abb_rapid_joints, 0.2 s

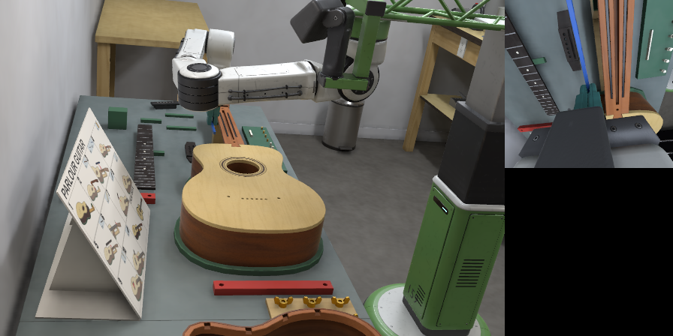R joints -13 83 87 114 -84 -96 -11, 617 -272 1001, 2 0 -100, -100 -2 -2, 5. Torso joints 442. Base. Camera 852 1391 1624, -20 -89 -41, -98 16 12
MoveAbsJ [-12.9,83.0,87.1,113.6,-83.6,-95.6,-11.1], vmax, fine, tool0;
g_MoveTo 5.1;
Set_torso [441.6];
Set_base [0.0,0.0,0.0];

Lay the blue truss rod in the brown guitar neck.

MoveAbsJ [-9.4,82.5,86.9,118.4,-84.4,-96.3,-19.0], vmax, fine, tool0;
g_MoveTo 0.0;
Set_base [0.0,0.2,0.0];
